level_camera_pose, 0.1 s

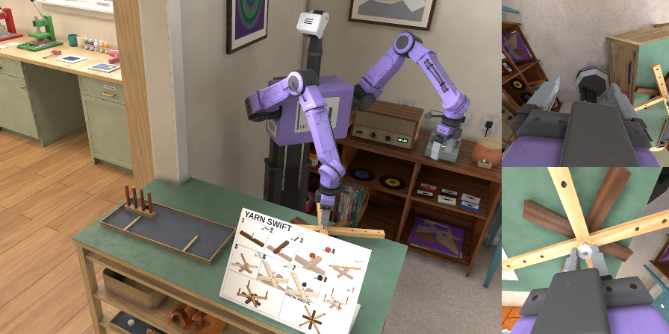R 310 969 1309, 0 100 0, 19 0 98, 26. L 780 773 1504, 0 100 0, -78 0 -63, 94. Base. Camera 1075, 2 50 87, 100 -3 0
R577742577500600500519500598026 L695693626500600500422500437094 B500500500

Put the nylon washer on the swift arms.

R577743577500600500519500598016
